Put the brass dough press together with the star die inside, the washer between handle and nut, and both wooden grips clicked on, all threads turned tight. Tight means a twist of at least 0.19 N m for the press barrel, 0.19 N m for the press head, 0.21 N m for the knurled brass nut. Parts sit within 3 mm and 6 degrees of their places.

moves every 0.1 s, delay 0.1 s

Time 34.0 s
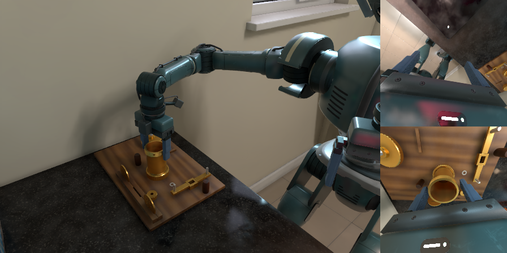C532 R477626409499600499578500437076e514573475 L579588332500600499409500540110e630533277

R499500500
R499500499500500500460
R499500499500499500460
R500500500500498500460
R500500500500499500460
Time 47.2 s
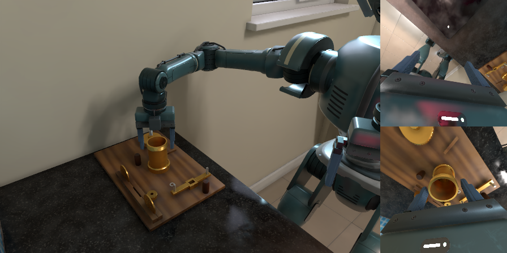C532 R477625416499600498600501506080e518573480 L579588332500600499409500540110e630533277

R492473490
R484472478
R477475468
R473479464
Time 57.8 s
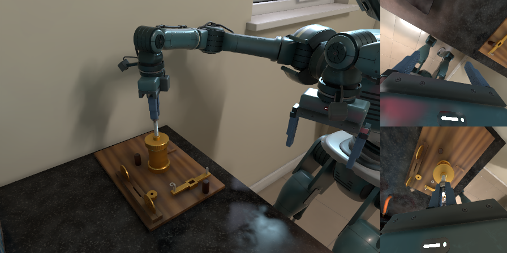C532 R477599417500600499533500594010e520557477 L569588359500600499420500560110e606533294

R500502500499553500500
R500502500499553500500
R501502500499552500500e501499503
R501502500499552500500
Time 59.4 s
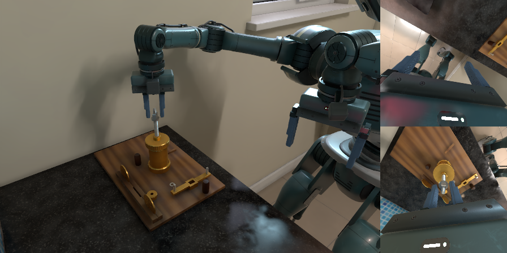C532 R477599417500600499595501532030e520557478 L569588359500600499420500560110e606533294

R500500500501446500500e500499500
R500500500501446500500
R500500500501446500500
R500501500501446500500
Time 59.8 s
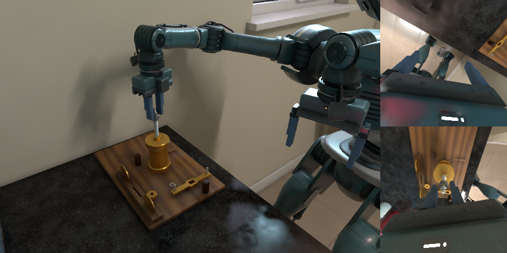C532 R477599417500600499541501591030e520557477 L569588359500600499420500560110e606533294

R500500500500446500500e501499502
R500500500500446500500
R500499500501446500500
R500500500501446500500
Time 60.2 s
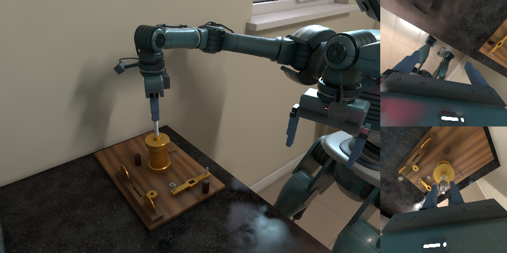C532 R477599417500600499461501592030e520557477 L569588359500600499420500560110e606533294

R500500500501446500500e501499501
R500500500501446500500
R500500500501446500500
R500501500501446500500
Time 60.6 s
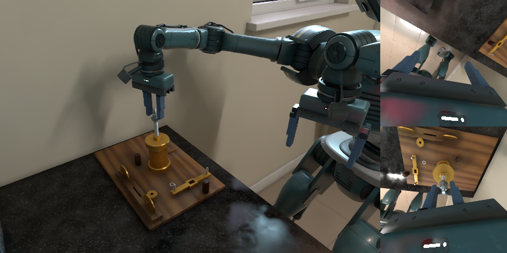C532 R477599417500600499410501544030e520557477 L569588359500600499420500560110e606534294

R500500500500446500500e500500501
R500500500500446500500
R500500500501446501500
R500500500501446501500e500499500
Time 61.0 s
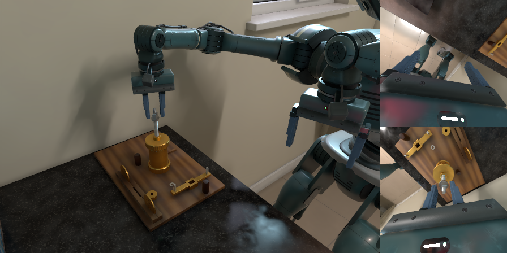C532 R477599417500600499410500456030e520558477 L569588359500600499420500560110e606533294

R500500500501447500500
R500500500500452500500
R500500500500460500500
R500500500500476500500
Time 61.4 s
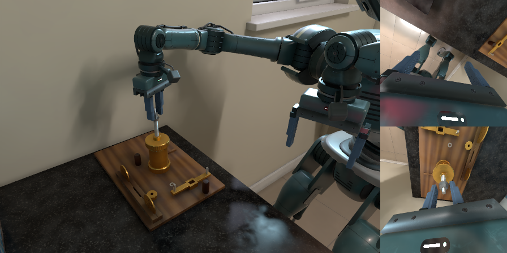C532 R477599417500600499455499411030e520558477 L569588359500600499420500560110e606533294

R500500500
hold
hold
R499500500
R499500500500500500470
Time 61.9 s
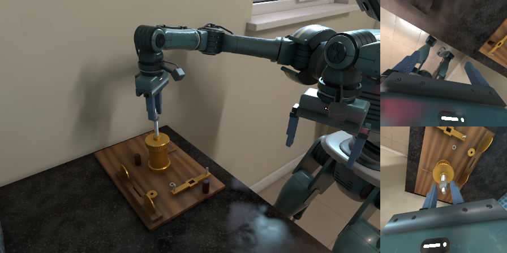C532 R477599417500600499468499405030e520558477 L569588359500600499420500560110e606533294

R499500500500499500500
R500500500500498500500
hold
R500500500500504500500
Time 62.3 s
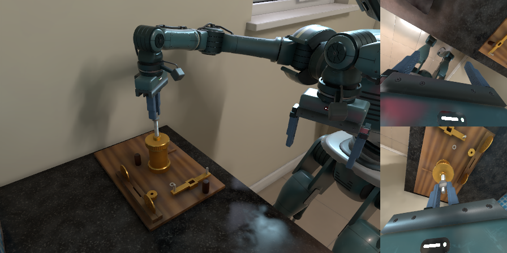C532 R477599417500600499469499405017e520558477 L569588359500600499420500560110e606533294

R500501500500519500500e500498500
R500501500500534500500
R500502500500545500500
R500503500499551500500e500500501
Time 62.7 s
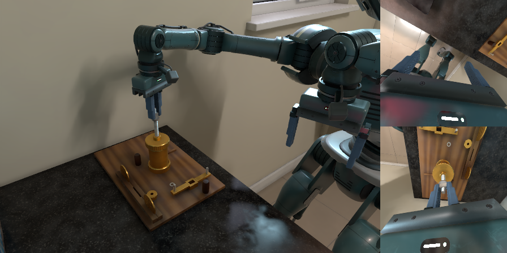C532 R477599417500600499431500428016e520558477 L569588359500600499420500560110e606533294

R500504500499554500500
R499504500499554500500
R499505500499554500500e501500502
R499505499499554500500e501500502
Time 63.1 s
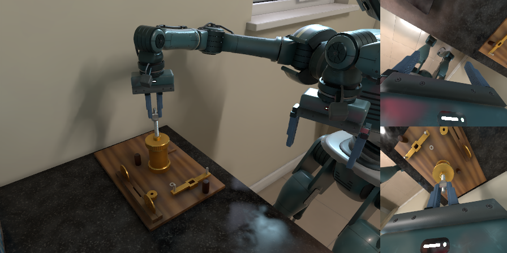C532 R477599417500600500400500501016e520557477 L569588359499600499420500560110e606533294

R499505499499554500500e501500502
R499505500499555500500
R499505500499555500500
R498504500499554500500
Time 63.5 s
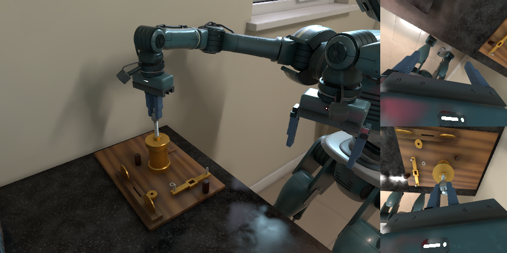C532 R477599417500600500425500567016e520557477 L569588359499600499420500560110e606533294

R498504500499554500500e500501501
R498504500499554501500e501500503
R499505500499554501500e501498503
R499504501499555500500
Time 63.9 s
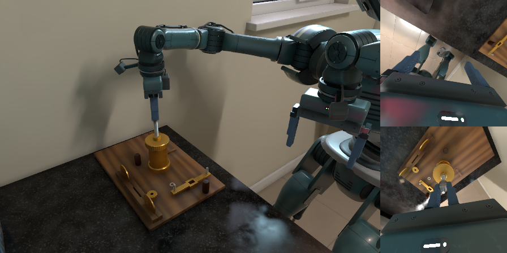C532 R477599417500600500497500600016e520557477 L569588359499600499420500560110e606533294

R499504501499555500500
R499504501499554500500
R499504501499554500500
R499504501499554500500e500499501
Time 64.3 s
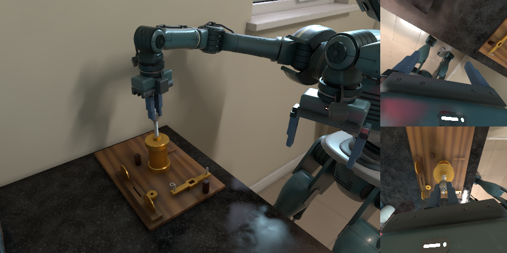C532 R477599417500600500571500570016e520557477 L569588359500600499420500560110e606533294

R499504501499555500500e500498501
R499504501499554500500e500499501
R499504501499549500500
R499504501499540500500
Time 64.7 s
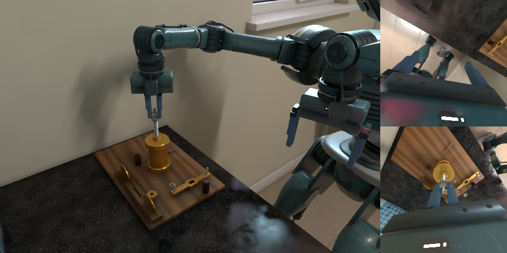C532 R477599417500600500600500497016e520556477 L569588359499600499420500560110e606533294

R500502501499524500500
R500500501500509500514
R500500501500500500500
R500500500500495501500
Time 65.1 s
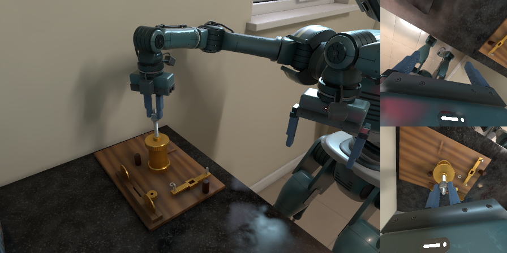C532 R477599417500600499595499468030e520556477 L569588359500600499420500560110e606533294

R500500500500481501500
R500499500500466500500
R500500500500455500500e499498499
R500500500501449500500
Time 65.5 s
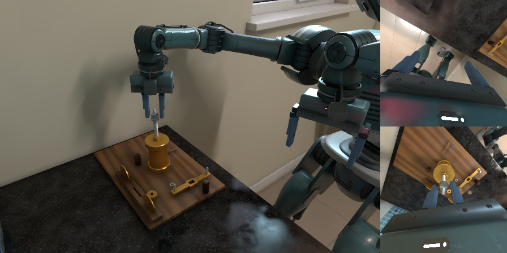C532 R477599417500600499600500504030e520557478 L569588359500600499420500560110e606533294

R500500500501447500500
R500500500501446500500
R500500500501446500500
R500500500501446500500e501499501
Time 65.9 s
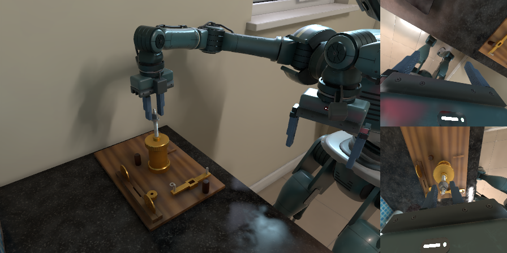C532 R477599417500600500559500581030e520557477 L569588359500600499420500560110e606533294

R500500500500446500500
R500500500500446500500
R500501500501446500500
R500500500501446500500e500497499
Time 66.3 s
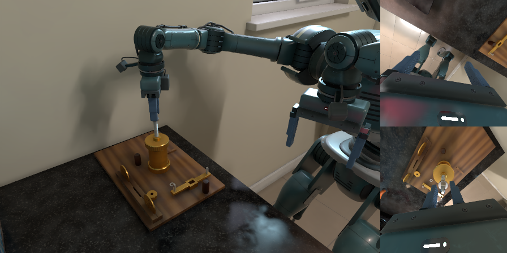C532 R477599417500600499481501598030e520558478 L569588359500600499420500560110e606533294

R500500500501446500500
R500499500501446500500
R500500500501447500500
R500501500500447500500
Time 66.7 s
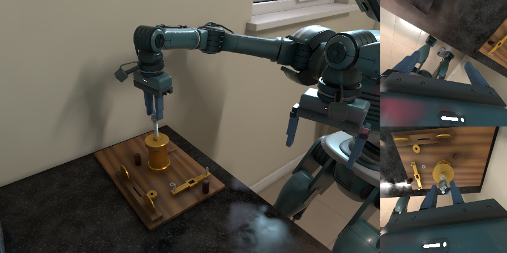C532 R477599417500600500416500554030e520558477 L569588359500600499420500560110e606533294

R500500500500446500500e500500501
R500500500501446501500
R500500500501446501500
R500501500501446500500e501499501
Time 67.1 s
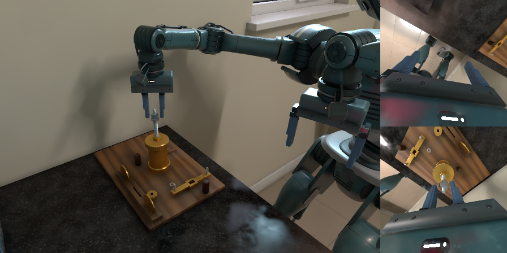C532 R477599417500600499403500476030e520558477 L569588359500600499420500560110e606533294

R499500500501446500500
R499499500501447500500
R500500499500451500500
R500501500500459500500
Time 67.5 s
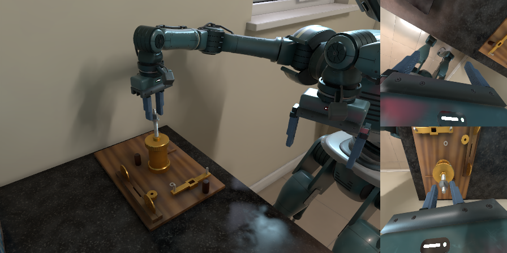C532 R477599417500600499449499414030e520558477 L569588359500600499420500560110e606533294

R500500500500476500500
hold
hold
hold
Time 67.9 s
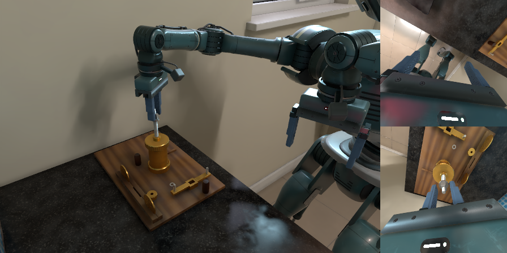C532 R477599417500600499468499405030e520559477 L569588359500600499420500560110e606533294

hold
R501500500500500500470
R501500500500499500500
R500500500500498500500
R500500500500499500500
R500500500500504500500
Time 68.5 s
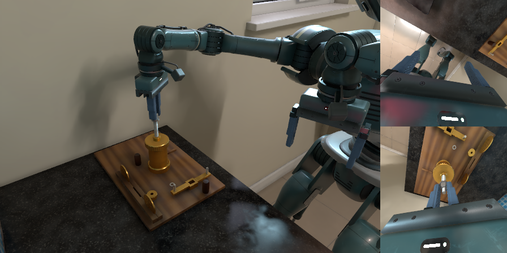C532 R477599417500600499469499405012e520559477 L569588359500600499420500560110e606533294

R500501500500519500500e500497500
R500502500500534500500
R500502500500545500500
R500503500499551500500
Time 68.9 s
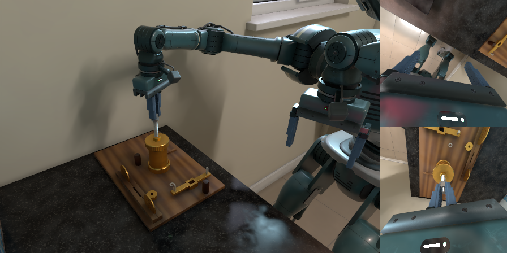C532 R477599417500600499438499422010e520558477 L569588359499600499420500560110e606533294

R500504500499554500500e501498502
R500505500499554500500
R500505500499554500500
R500505500499554500500
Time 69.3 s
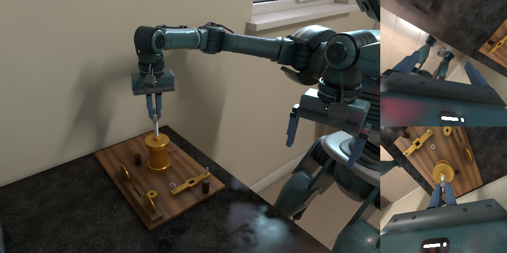C532 R477599417500600500402500481010e520557477 L569588359500600499420500560110e606534294

R500505500498555500500
R500505500498554500500e500499502
R500505500498554500500
R500505500499554500500
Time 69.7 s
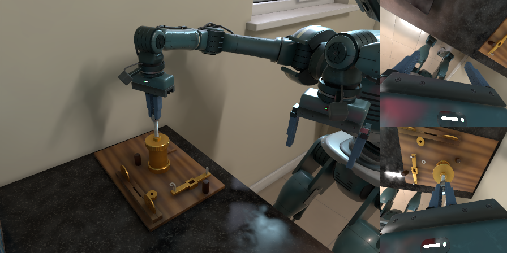C532 R477599417500600500425500566010e520557477 L569588359499600499420500560110e606533294

R500505500499554500500
R500505500499555500500
R500505500499554500500e500499501
R500505500499554500500e500498501
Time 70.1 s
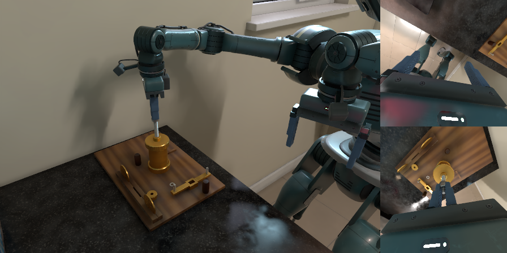C532 R477599417500600500498500600010e520557477 L569588359500600499420500560110e606533294

R500505500499555500500e501501503
R500505500499554500500e501501503
R500505500499554500500
R500505500499554500500
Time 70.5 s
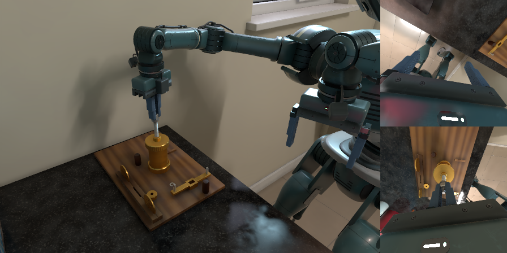C532 R477599417500600500564500577010e520557477 L569588359500600499420500560110e606533294

R500505500499554500500
R500505500499554500500e500499501
R500504500499549500500
R500504500499541500500
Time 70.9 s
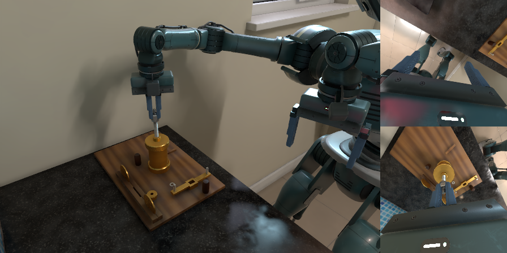C532 R477599417500600500600500506010e520557477 L569588359500600499420500560110e606533294

R500502499499524500500
R500500500499508500520
R500500500499500500500
R500500500499495501500
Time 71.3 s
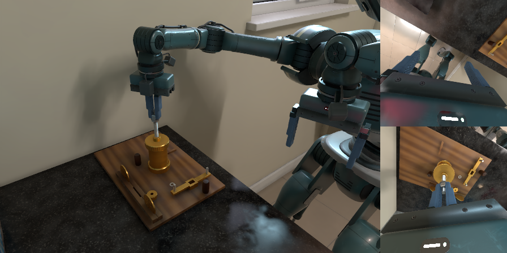C532 R477599417501600500595500468017e520556477 L569588359500600499420500560110e606533294

R500500499499481501500
R500500500500466500500
R500500500501455500500
R500500500501449500500e501498501
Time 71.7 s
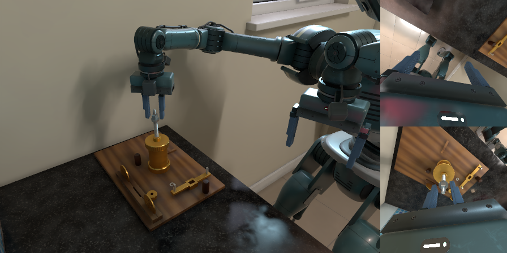C532 R477599417500600499600500495030e520557478 L569588359500600499420500560110e606533294

R500500500500447500500
R500500500500446500500
R500500500501446500500
R500500500501446500500
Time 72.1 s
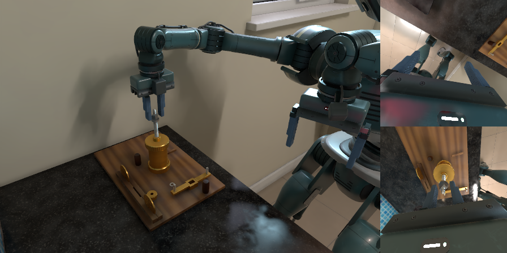C532 R477599417500600499574501567030e520557478 L569588359500600499420500560110e606533294

R500500500501446500500e501498501
R500500500501446500500
R500500500501446500500
R500501500501446500500
